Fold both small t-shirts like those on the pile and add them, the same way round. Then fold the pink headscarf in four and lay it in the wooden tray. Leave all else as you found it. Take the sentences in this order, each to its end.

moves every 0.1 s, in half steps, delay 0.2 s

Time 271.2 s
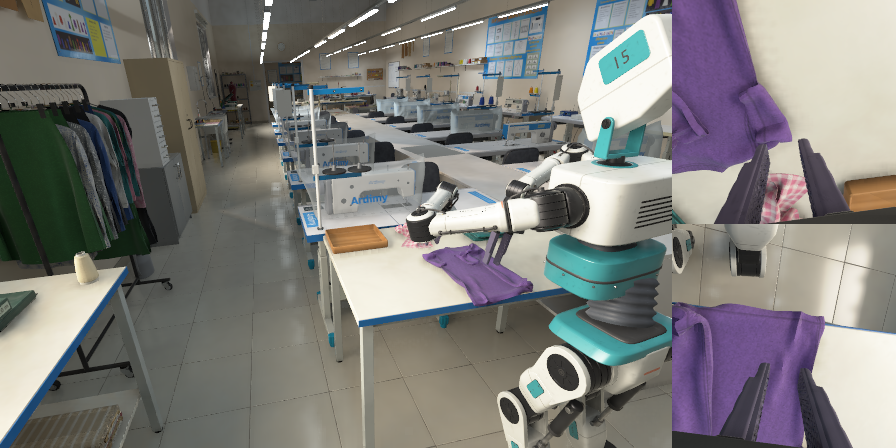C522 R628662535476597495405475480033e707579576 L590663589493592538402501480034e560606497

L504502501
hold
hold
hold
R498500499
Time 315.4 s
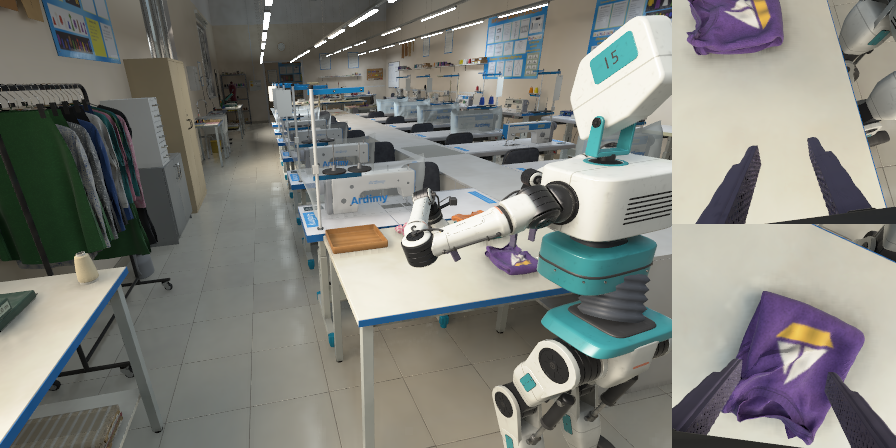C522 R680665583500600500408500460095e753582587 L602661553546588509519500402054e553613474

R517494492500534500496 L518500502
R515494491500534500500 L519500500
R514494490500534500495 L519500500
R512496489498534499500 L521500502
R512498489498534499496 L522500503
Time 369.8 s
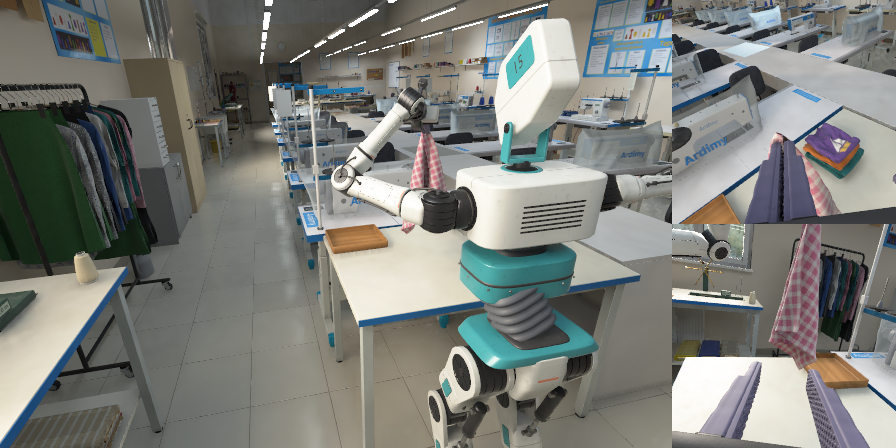C522 R646619581402516512512500599052e756588515 L581552591536545582591500460002e507577525

hold
hold
hold
hold
hold
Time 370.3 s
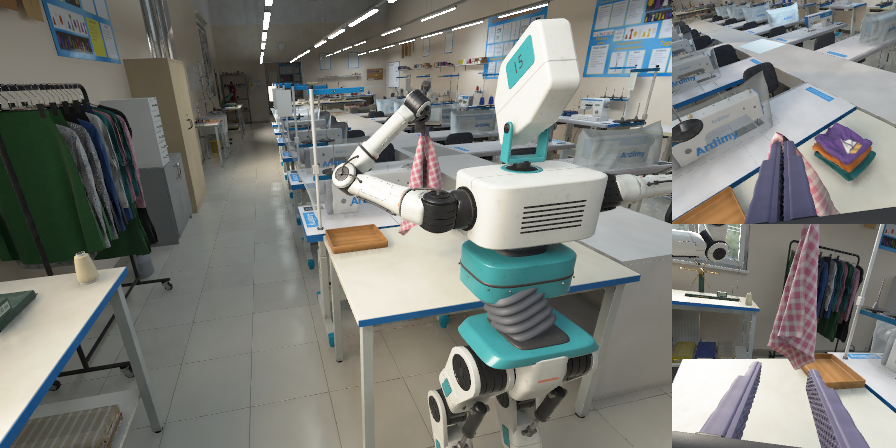C522 R646618580402515513514500599052e756587514 L580553591530545584594500466002e507576526

hold
hold
hold
hold
hold
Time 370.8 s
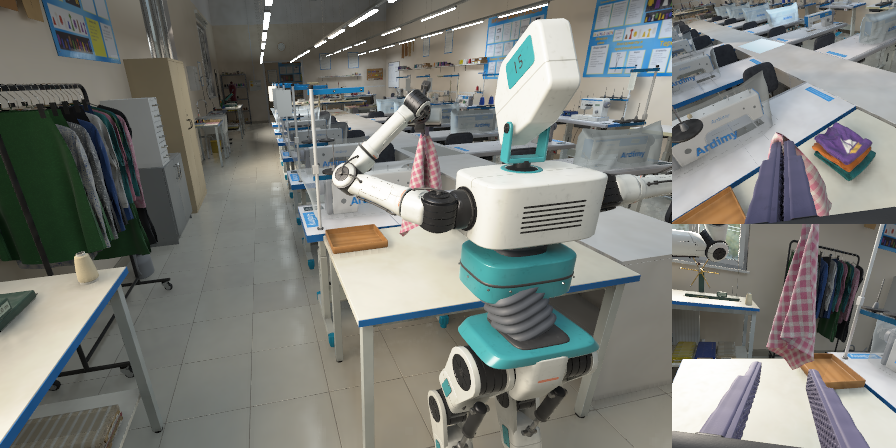C522 R646618580402515513514500599052e756587514 L580553591530545584594500466002e507576526

hold
hold
R495500504500502500500 L498500503500494500500
R487500508500504500500 L497500505500488500500
R485500512499506502500 L498500506500486500500
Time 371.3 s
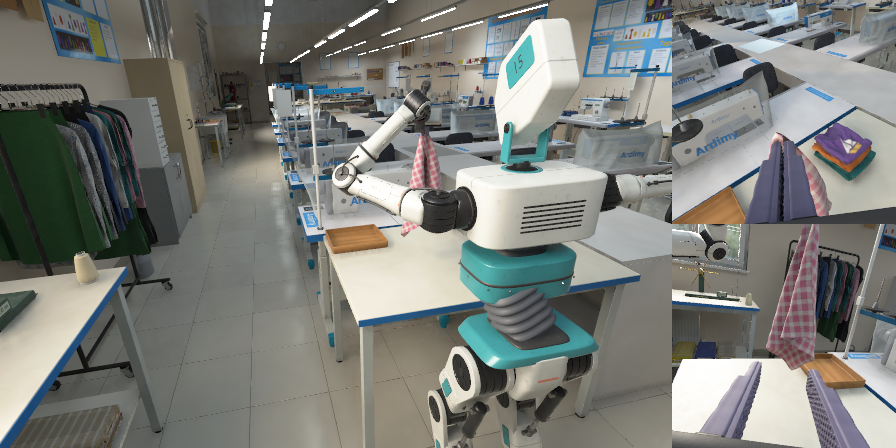C522 R646618580402515513514500599052e756587514 L580553591530545584594500466002e507576526

R486498510501506503500 L497498508500484500500
R486500510502506501500 L497498508500484500500
R486500510500506500500 L497500505500486500500
R486500510500506500500 L496500507500486500500
R485500512500506500500 L496500507500484500500
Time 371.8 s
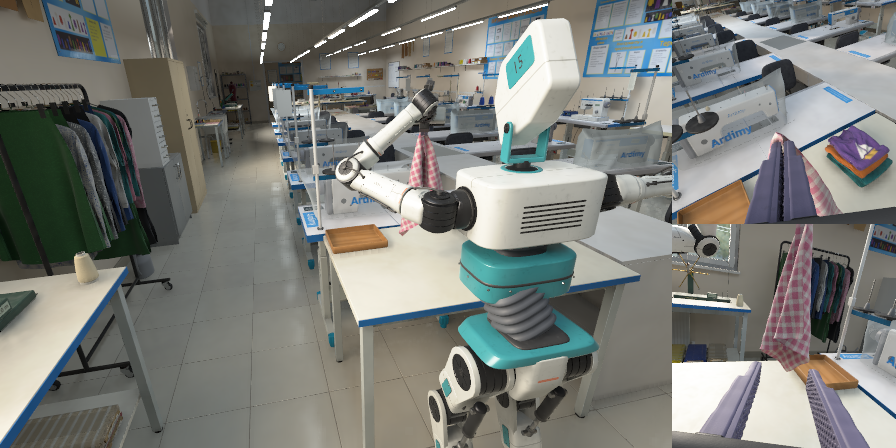C522 R643618583403514518518500598052e756588516 L579553593519545587598500479002e510572528

R485500512500506500500 L498500506500484500500
R486500510500506500497 L498500506500486500500
R486498510500506500500 L497500505500486500500e511484505
R486498510502506501500 L497500505500486500500e510474499
R488500511502506501500 L497500505500486500500
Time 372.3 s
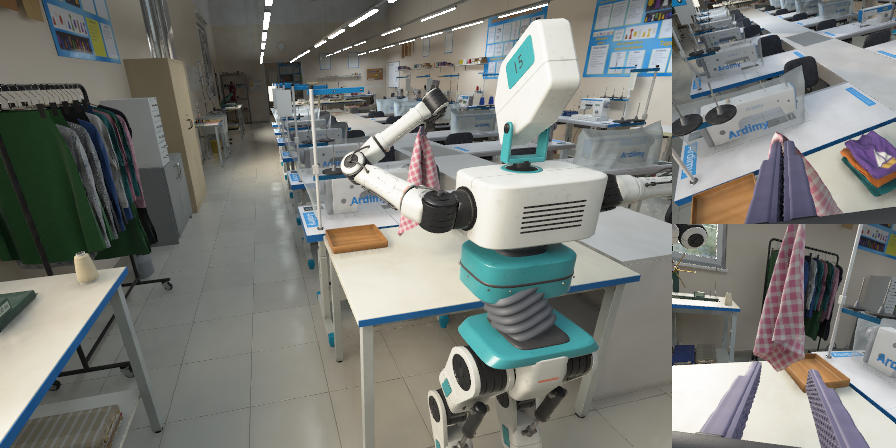C522 R639618586404514524524500597052e755590518 L578553595507545589600500493002e514568530

R488502511499506502500 L496500507500486500500e513478502
R486500510499506502500 L497500508500486500500e511472498
R486498510500506500500 L498498506500484500500e516468498
R486498510500506500500 L497500505500484500500
R486500510500506500500 L497500505500486500500e513478499
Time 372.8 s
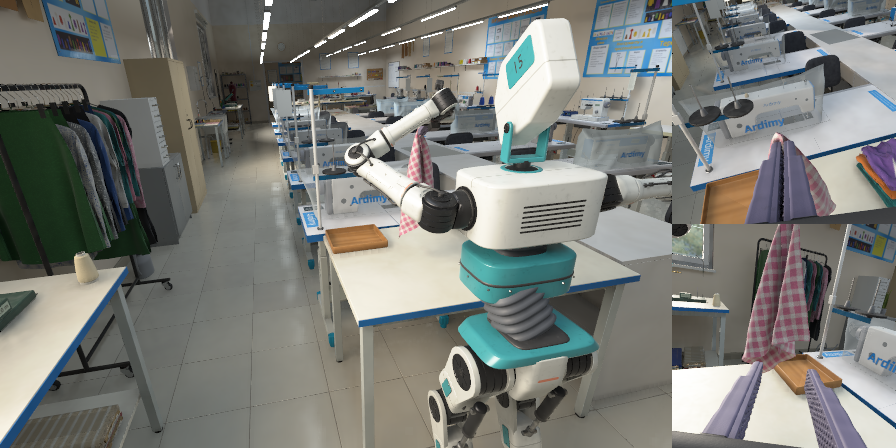C522 R635618589405513529529500596049e754592521 L577553597494545589600500506002e517562530

R485500512500506500500 L497500505500486500500
R487500513502506501500 L497500505500486500500e516474498
R488500511502506501500 L498500506500486500500
R486500510500506500500 L498500503500486500500e517474497
R486500510499506502500 L497500505500486500500
